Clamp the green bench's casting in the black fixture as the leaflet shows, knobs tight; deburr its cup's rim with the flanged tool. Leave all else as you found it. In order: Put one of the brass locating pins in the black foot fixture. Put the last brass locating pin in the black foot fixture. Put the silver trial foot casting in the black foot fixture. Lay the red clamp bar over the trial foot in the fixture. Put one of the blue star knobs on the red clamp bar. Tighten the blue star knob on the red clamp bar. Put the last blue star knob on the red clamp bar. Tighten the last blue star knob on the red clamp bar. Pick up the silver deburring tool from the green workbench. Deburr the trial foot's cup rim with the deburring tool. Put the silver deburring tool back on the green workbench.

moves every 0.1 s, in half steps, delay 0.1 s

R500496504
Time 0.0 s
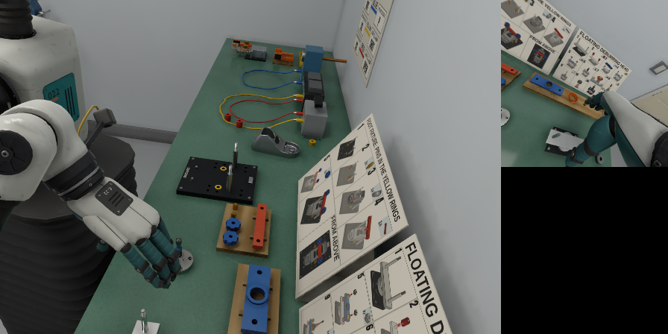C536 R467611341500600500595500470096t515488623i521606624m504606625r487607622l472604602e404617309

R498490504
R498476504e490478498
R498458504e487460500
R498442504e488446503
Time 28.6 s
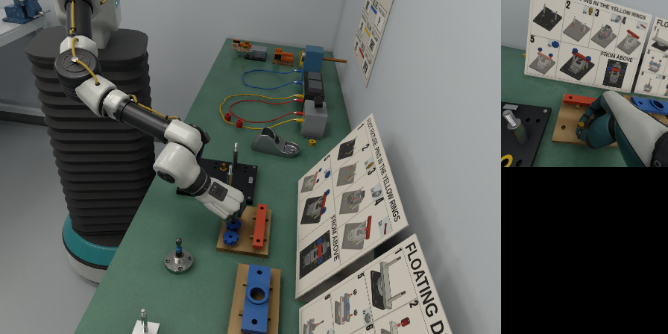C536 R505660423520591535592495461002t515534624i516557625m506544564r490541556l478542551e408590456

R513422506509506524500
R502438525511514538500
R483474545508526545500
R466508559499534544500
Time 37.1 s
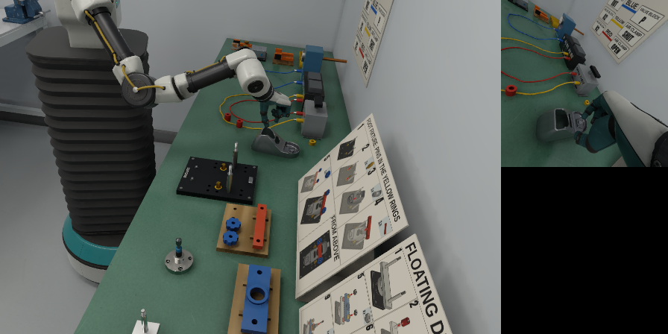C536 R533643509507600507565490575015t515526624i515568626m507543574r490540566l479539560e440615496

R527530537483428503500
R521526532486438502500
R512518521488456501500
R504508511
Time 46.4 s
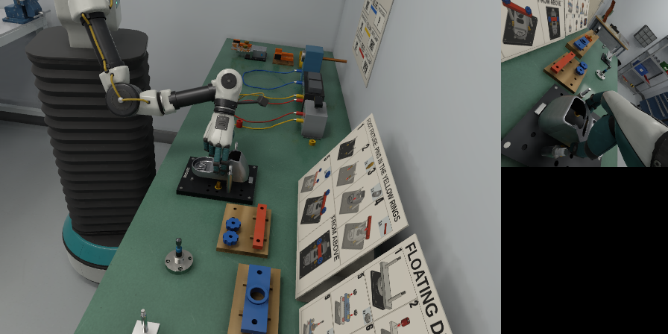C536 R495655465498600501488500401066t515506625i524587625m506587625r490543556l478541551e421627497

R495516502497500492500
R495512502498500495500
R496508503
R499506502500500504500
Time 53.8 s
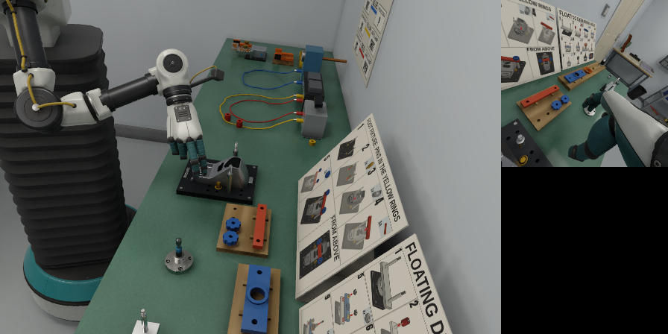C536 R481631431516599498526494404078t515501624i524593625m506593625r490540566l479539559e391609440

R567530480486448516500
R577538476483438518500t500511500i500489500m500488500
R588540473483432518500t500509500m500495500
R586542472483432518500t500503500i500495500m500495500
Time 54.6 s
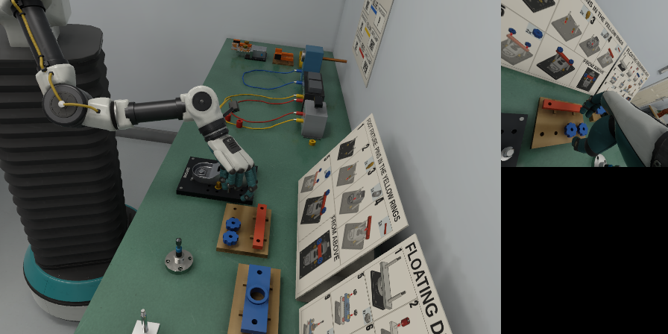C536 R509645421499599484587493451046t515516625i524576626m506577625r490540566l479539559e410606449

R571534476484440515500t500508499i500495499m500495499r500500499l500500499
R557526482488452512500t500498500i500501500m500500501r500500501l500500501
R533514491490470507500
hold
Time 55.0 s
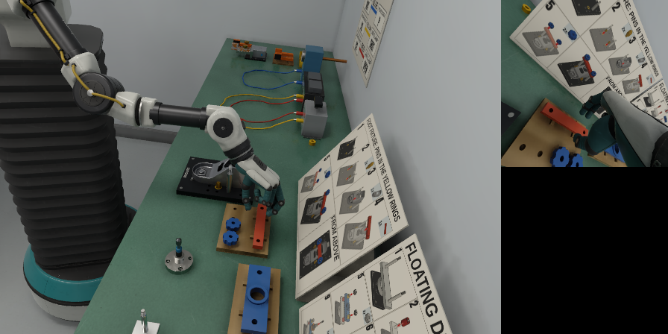C536 R523653415496596473599501487040t515520624i523575625m506575626r490540566l478539560e424599455

Rm500501500
R495494502501500498500
hold
hold
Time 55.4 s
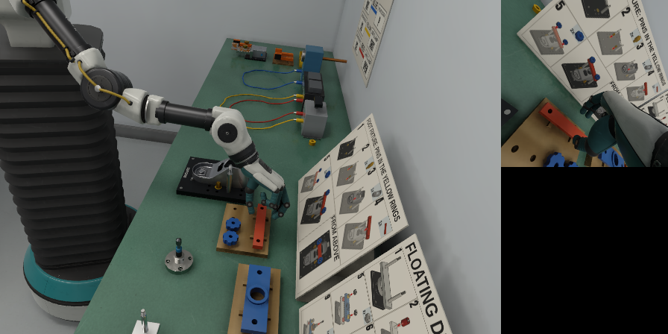C536 R523653415497596473599500489042t515518624i523575625m506576626r490540566l478539560e424599455

R499496502
hold
hold
R496510505
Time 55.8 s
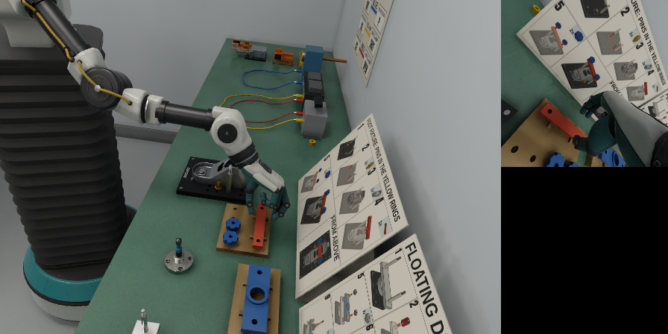C536 R523653415497596473599500489042t515518624i523575625m506576626r490540566l478539560e424599455

R495526506
R495538506
R496534505
R496532503
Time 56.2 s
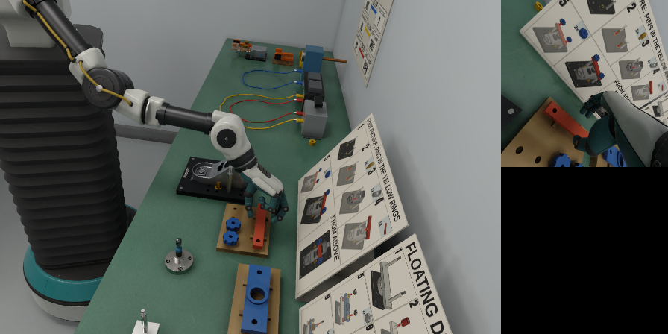C536 R522658416497596473599500489042t515518624i523575625m506576626r490540566l478539560e425599457

R496528503
R496516503498500499500
R497504501
hold
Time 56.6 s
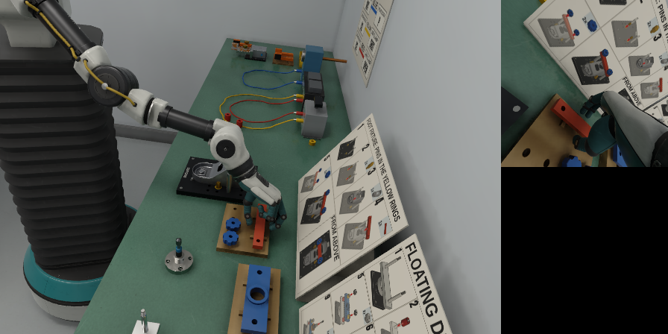C536 R523664416497596472599500489042t515518624i523575625m506576626r490540566l478539560e427599459

hold
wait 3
R496492503
hold
hold
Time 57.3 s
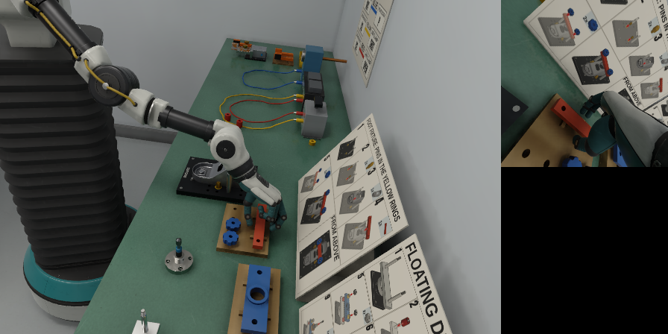C536 R523663416497596472599500489042t515518624i523575625m506576626r490540566l478539560e427599459

hold
R495496502t500505500i500496500m500495499
R494496499
Ri500496500m500495500
R496496500t500503500i500496500m500496500
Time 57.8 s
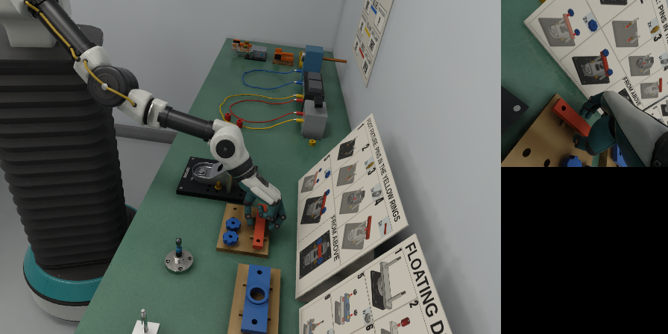C536 R522663416497596472599500489034t515523624i523572625m506571625r490540566l478539560e427599459

R496496503t500503500i500496500m500496500
Rt500503500i500496500m500495500
Rt500503500i500496500m500496500
Rt500504500i500496500m500496500
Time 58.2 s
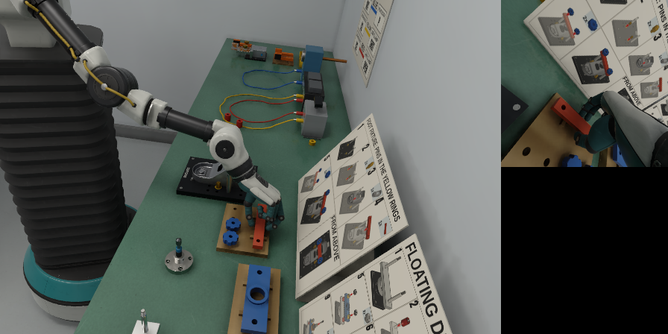C536 R522664416497596472599500489027t515525624i523567625m506566625r490540566l478539560e427599459

Ri500496500m500496500
Rt500504500i500496500m500495500
Rt499500500i500501500m500499500
R496492503t500508498i500498499m500497498r500500499l501500499
R496474503t501516495i499494498m500494497r500500497l501500497
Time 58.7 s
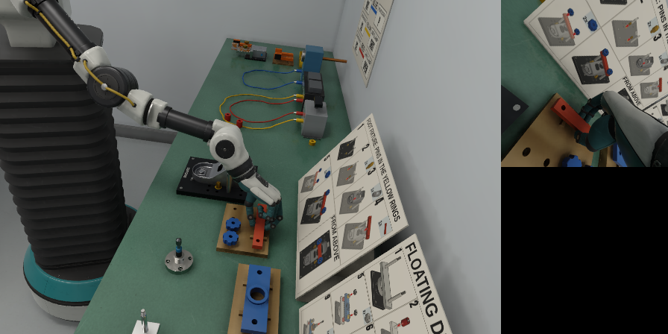C536 R522664416497596472599500489022t515527625i523564625m506563626r490540566l478539560e426599459

R495454506t502522493i499491497m499490496
R486434525t502520494i499491497m499490496r500500497l501500497
R477426549i499490497m499489496r500500497l500500498
R468422573r500500497l500500498
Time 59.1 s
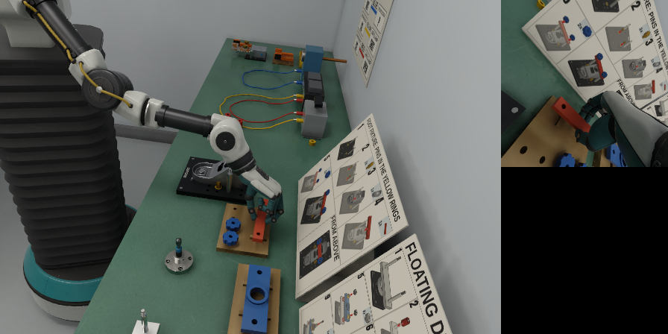C536 R521654420497596472599500489019t516530624i524564625m506563625r490540562l479540556e420603455

R465426585r500500497l500500498
R461434597r500500497l500501498
R460442600
R457450606r500501497l500501498
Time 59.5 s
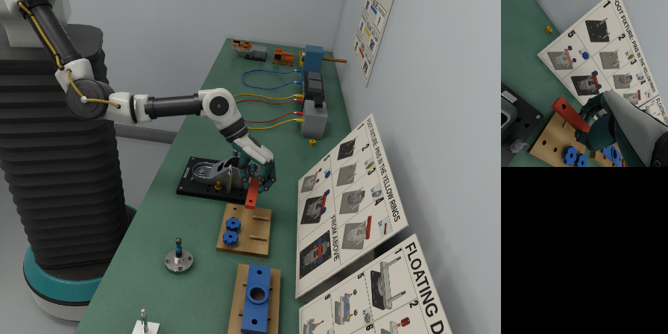C536 R515643435498596472599499489019t516529624i524563625m506563625r490540559l479540554e412609456

R457460606
R456474609
R456486609r499501499l500501498
R463508589
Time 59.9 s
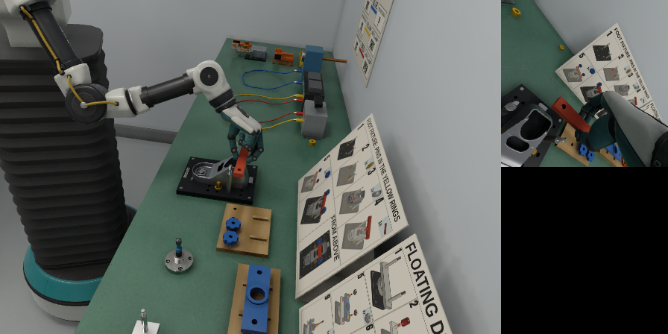C536 R506636457498596472599499489019t516529624i524563625m506563625r490541557l478541552e408616468

R476526557
R489526528t501520494r500502499
hold
hold
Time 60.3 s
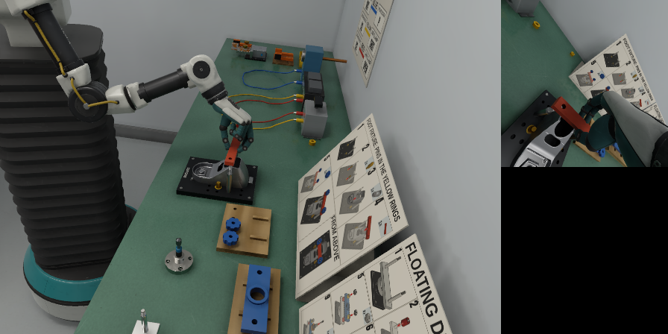C536 R503641465497596472599500489019t516529624i524563625m506563625r490543556l478542551e405619475

hold
hold
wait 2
R499498502
hold
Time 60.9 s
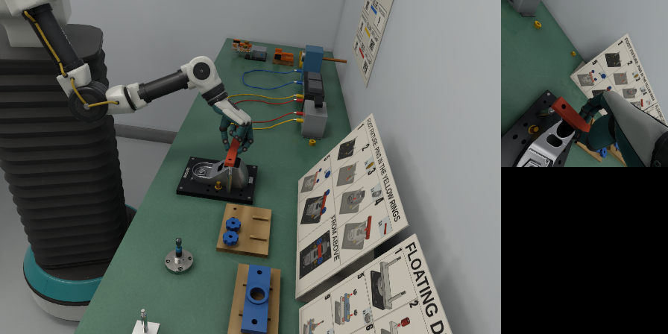C536 R503641465497596472599500489019t516529624i524563625m506563625r490543556l478542551e405619475

hold
hold
R498496499503498499500
R498498499503494499500
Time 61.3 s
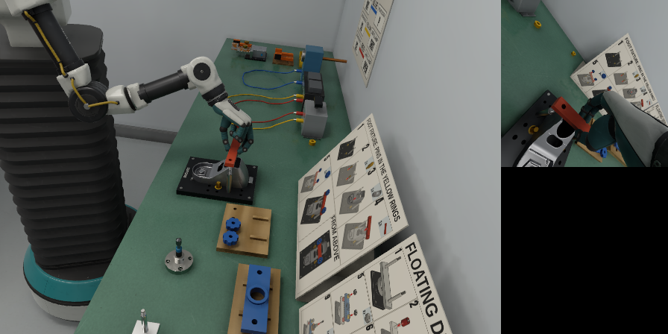C536 R503641465497596473599500490019t516529624i524563625m506563625r490543556l478542551e405619475

R498500499
R499500502
R499502502
R499502502
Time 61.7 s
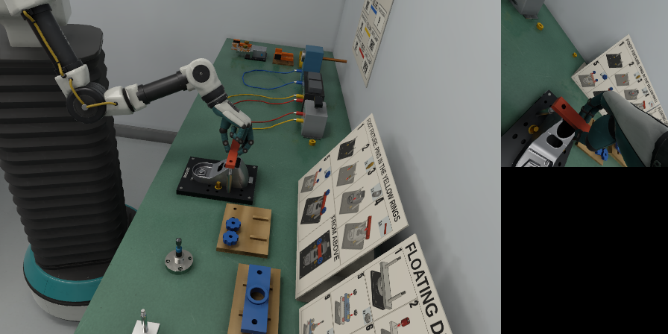C536 R503642464498596473600500491019t516529624i524563625m506563625r490543556l478542551e404619474

R497504501
R497502501
hold
hold
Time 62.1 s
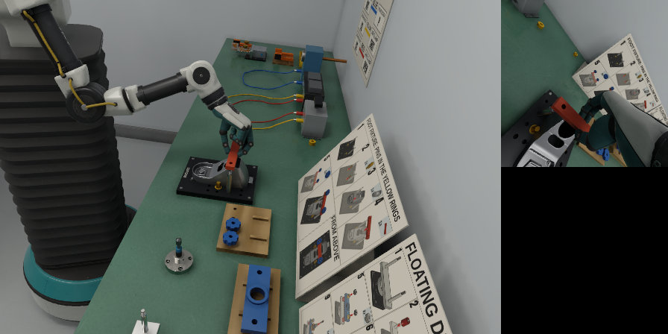C536 R503643464498596473600500491019t516529624i524563625m506563625r490543556l478542551e404619474

Rt500520493
hold
hold
R499508502
R499520502
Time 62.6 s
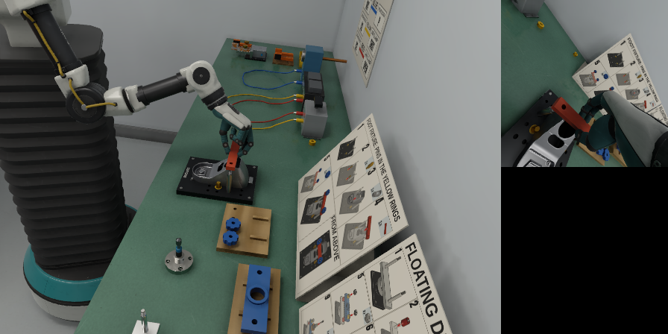C536 R503643464498596473600500491019t515529624i524563625m506563625r490543556l478542551e404619474

R498530504
R496526503
R496516503
R497506501
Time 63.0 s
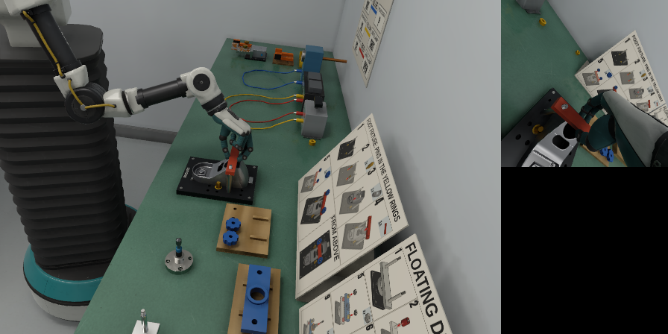C536 R503649465498596473600500491019t515529624i524563625m506563625r490543556l478542551e402620474

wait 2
Rt500510498i499495499m500495498
Rt500499500i500499500m500499500
Rt500498500i500502500m500502500
Rt500496500i500504500m500504500
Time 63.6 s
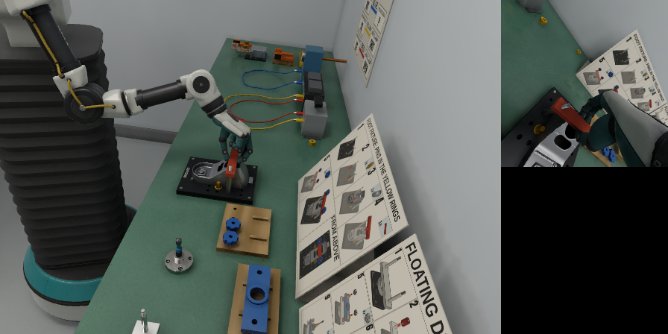C536 R503649465498596473600500491022t515527624i524564625m506564626r490543556l478542551e402620474

Rt500491500i500511500m500512500r500499502l500499501
Rt500489500i500514500m500512500r500497503l501498505
Rt500493500i500515501m500508500r500499505l500499504
Ri500515501r500499503l501498504
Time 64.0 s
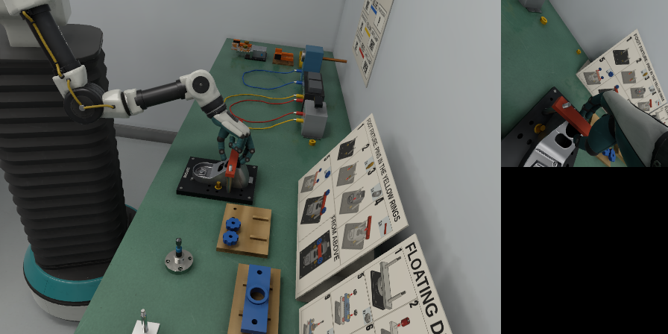C536 R503649464498596473600500491045t515517624i524579625m506576626r490541560l478540555e402620474

Ri500502500r500501505l500499504
Ri500496500r500499505l501499504
R499484502r500499505
R499462502r500500502
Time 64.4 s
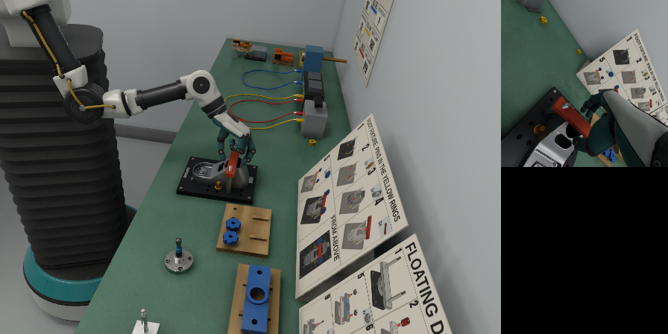C536 R503649464498596473600500491045t515517624i523577625m506576626r490540565l479539559e402620474

R500442487503498499500r500500501l500500501
R500434462507494499500
R501444432511492501500
R503466409513490500500
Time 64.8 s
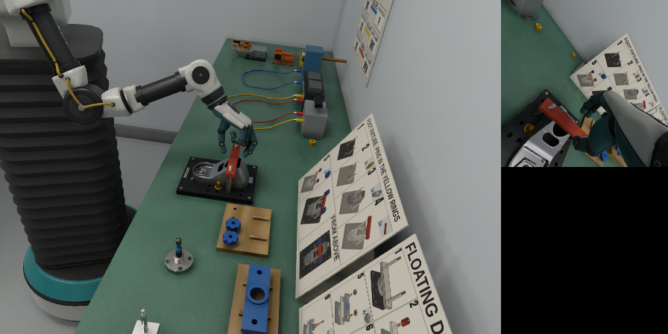C536 R503638458499597477600499494044t515517624i523577625m506576626r490540566l479539559e404616464

R503492393515490500500
R502508391517488501500
R502518393517488501500
R502526395518488500500
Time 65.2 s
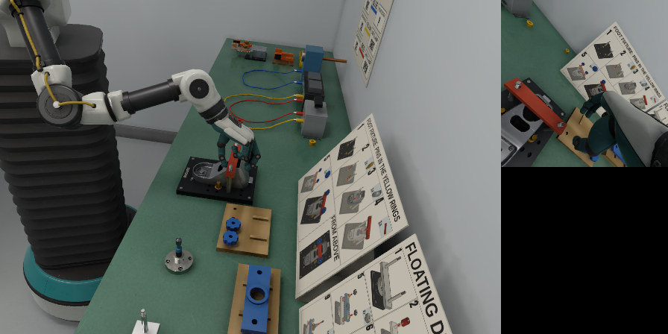C536 R504640438499599487600501502044t515517624i523577625m506576626r490540566l479539560e401605439

R504538401516490499500
R505546405516490499500
R503548418513492500500
R502542435510494498500
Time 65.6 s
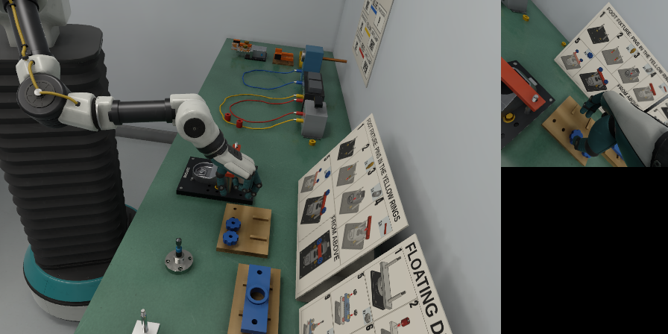C536 R505648419500600498600500509044t515517624i523577625m506576626r490540566l479539560e402596431

R500530462505496498500
R499512484
R499500497
hold
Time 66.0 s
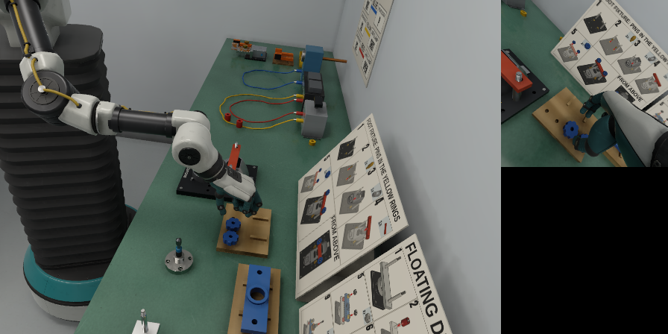C536 R506653414501600500599499511044t515517624i523577625m506576626r490540566l479539560e404595431

hold
R496512503499500502500t500497500i500503500m500503500
R496528505499498502500
R496540505
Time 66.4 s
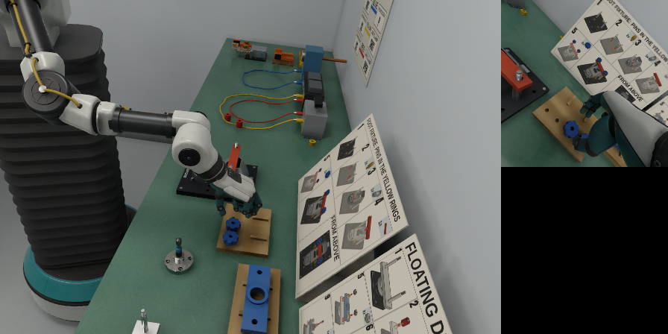C536 R505656414500600500599500511049t515515624i523579625m506579626r490540566l479539560e405596432

R496538505
R496534503500500500500
R498530504
R499518502
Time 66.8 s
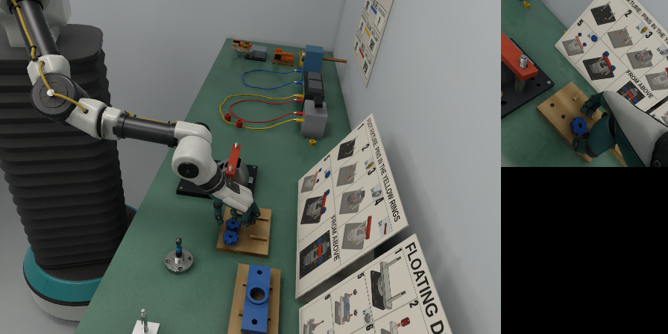C536 R505663414500600500599500512050t515515624i523579625m506579626r490540566l479539560e407599436

hold
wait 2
R496494500t500506500i500495500m500494500
hold
Ri500495500m500494500
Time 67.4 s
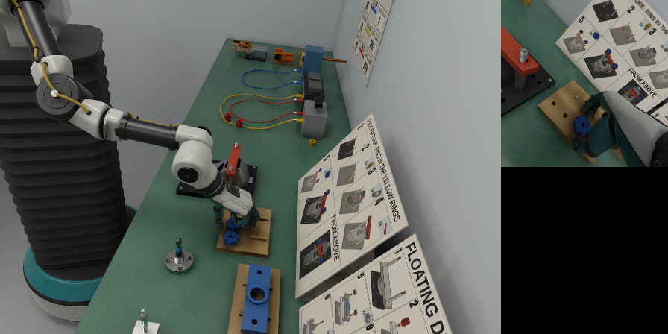C536 R505664414500600500599500512042t515518624i523576625m506575626r490540566l479539560e407599436

R498494504t500504500i500495500m500494500
Rt500504500i500495500m500494500
Ri500495500m500494500
Rt500499500i500495500m500499499
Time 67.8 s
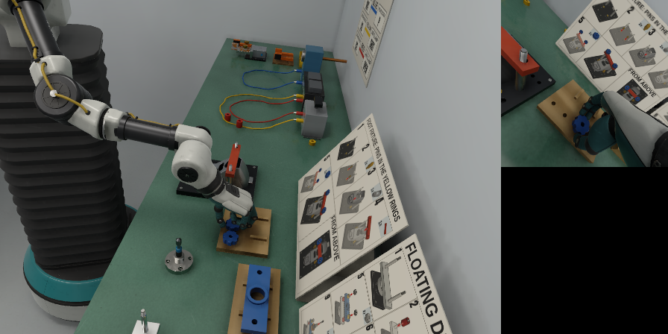C536 R505664414500600500599500512033t515522624i524571626m506569626r490540566l479539560e407599436

Rt500501500i500499500m500498499
Rt501509498i500498499m500496498r500500499l500500499
R497492501t502516497i499496499m500493498r500500497l501500497
R496476503t501514497m500494498
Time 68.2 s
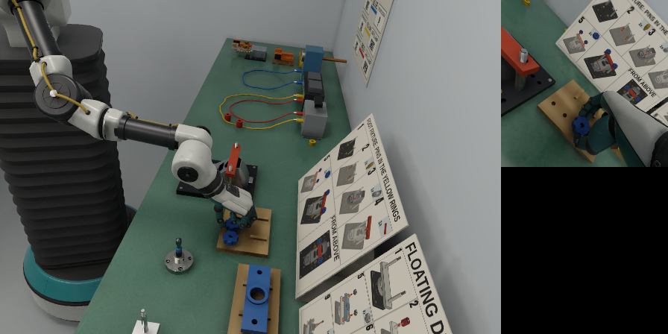C536 R505663414500600500599500512031t515523624i524570625m506568625r490540565l479539558e407599436

R498456508500496500500i499494499m500493498r500500497l501501497
R498432528500484500500r500500497l501501497
R498416552500468500500
R497410578500454500500t500513497i499493498m500492497r500500497l500500498
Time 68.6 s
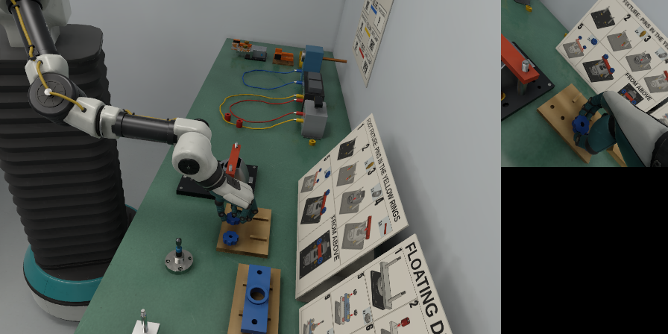C536 R505655417500600500598500518031t515523624i524570626m506568625r490540561l479540555e404596431

R494416592500444500500t501515497i499492498m500491497r500500497l500500498
R497424602500438500500t501516496l500500498
R498430609502432501500t501517496r500501498l500501498
R498442614501430503500
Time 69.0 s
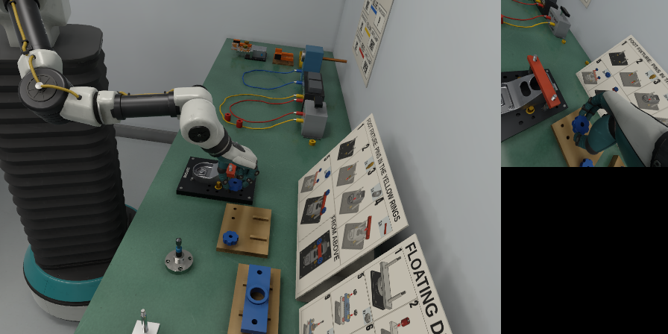C536 R504639437500600499582500557030t515523624i524569625m506568625r490540558l479540552e406593430

R497452620502428501500
R497464624502424501500i499492498r499501499l500501499
R498476627500424500500
R498494627500424500500
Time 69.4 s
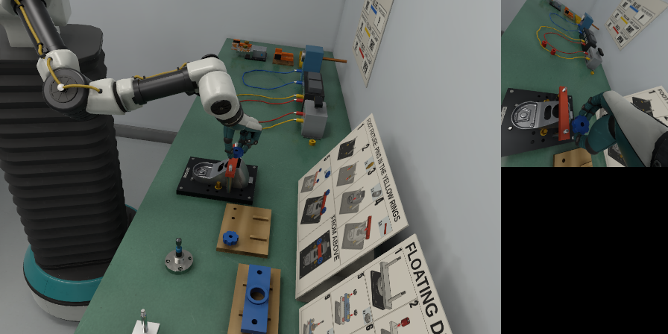C536 R504632459500600500547500589030t515523624i524569625m506568625r490542557l478541551e417597443

R497512620500426500500r500501499
R497530591501444503500
R496538560501464503500
R496528527500484500500
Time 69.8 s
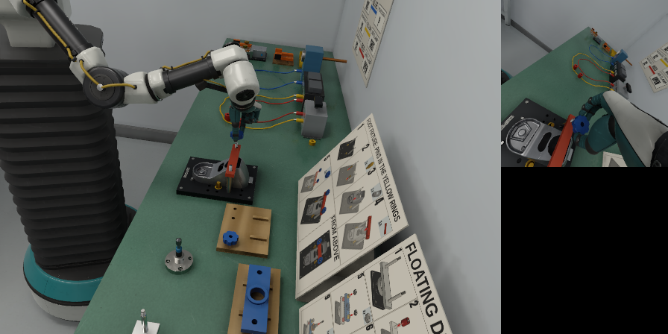C536 R504637478499600500510500600030t515523624i524569625m506568625r490542556l478542551e427599461

hold
hold
R497496501500500500500
hold
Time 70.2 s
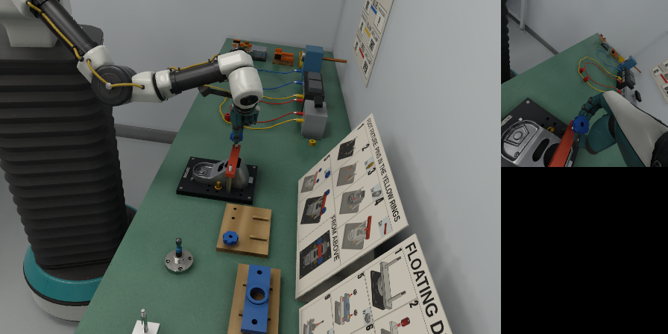C536 R504639479500600500507500600030t515523624i524569625m506568625r490542556l478542551e428599462

hold
R496496503501500498500
R497498501502500496500
R497500501
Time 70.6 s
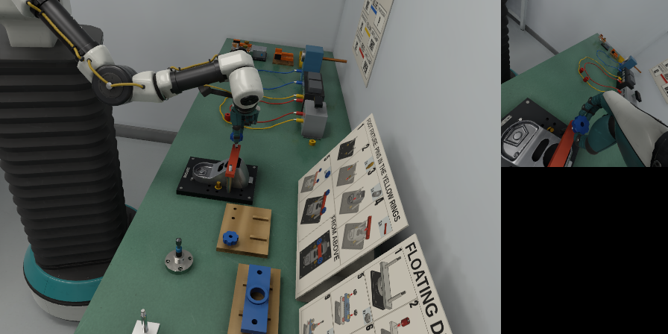C536 R504639479501600500507500600030t515523624i524569625m506568625r490542556l478542551e427599462

R499500502
R501502503
R501502503
R498502504
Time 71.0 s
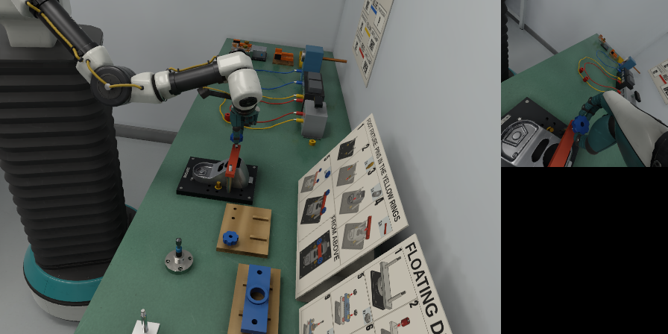C536 R505640479501600501507499600030t515523624i524569625m506568625r490542556l478542551e428599462

R496502503
hold
hold
hold
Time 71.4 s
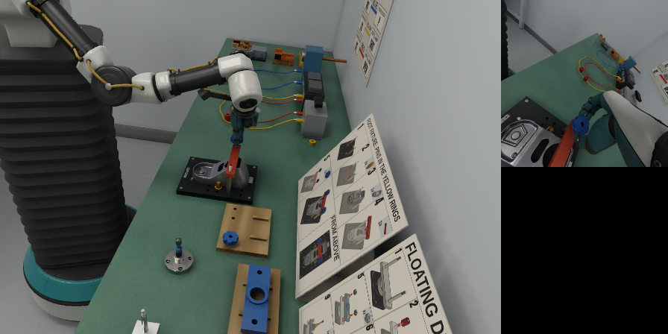C536 R505641479501600501507499600030t515523624i524569625m506568625r490542556l478542551e427600462

R497504501
R497510501500508500500
R497510501500544500500
R497502501498584499500
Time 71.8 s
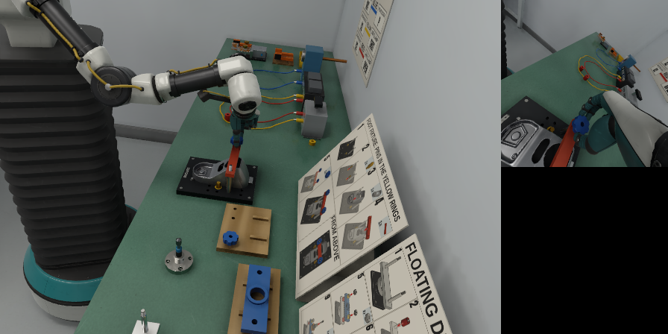C536 R505643479501600500516500599030t515523624i524569625m506567625r490542556l478542551e425601461

R495498502498608499500
R496496503501616498500
R496496503501618498500
R498496504501620498500
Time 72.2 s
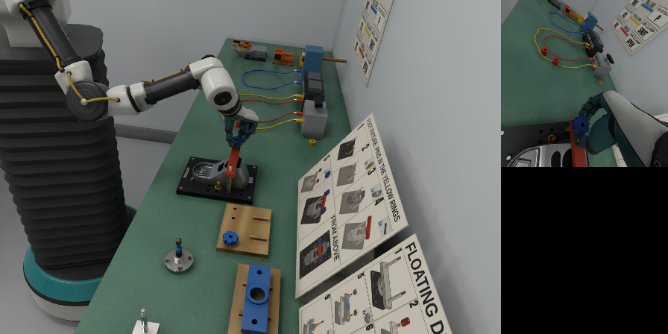C536 R504643479501600499578500563030t514523624i524569625m506568625r490542556l478542551e409612459

R498496504498620499500
R498496504498618499500
R498496504498588499500
R498496504498546499500
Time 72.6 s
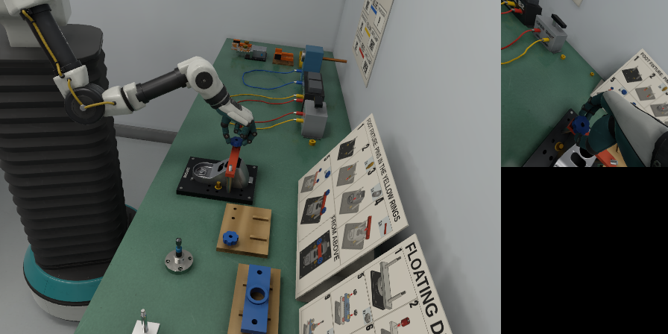C536 R504643479500600499600499494030t513523624i524569625m506568625r490542556l478542551e404619475

hold
Rt505517496m500490496
hold
Rt503511498i499495499m500493498
